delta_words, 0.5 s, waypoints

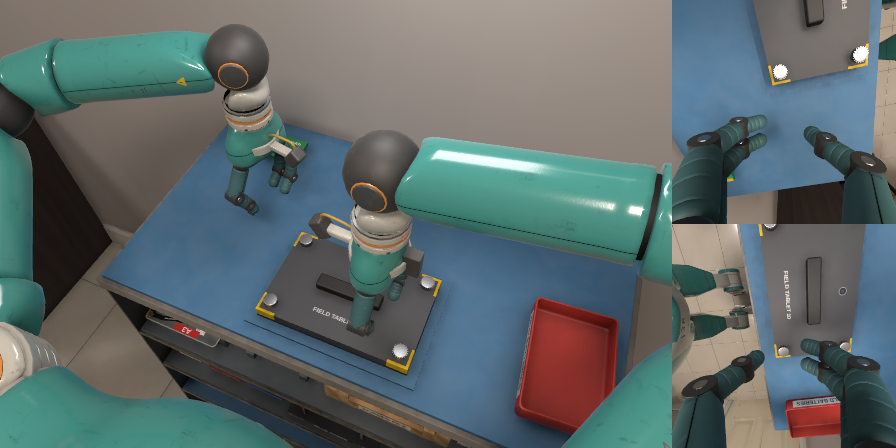R 31 566 311, 0 100 -1, 45 1 89, 39, tips 0 -30 145, 12 26 146, -12 26 146. L -124 582 511, 0 100 0, -63 0 -78, 40, tips 0 31 145, 12 -27 146, -12 -27 146. Base. Camera 700, -3 79 61, 100 4 0

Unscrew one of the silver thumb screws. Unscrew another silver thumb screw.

R right 15 down 33 near 11 cw 32 open 7t500498501i500505500m500505500 L right 28 down 21 near 15 cw 22 open 6t500501501i500495501m500495501 B500500500
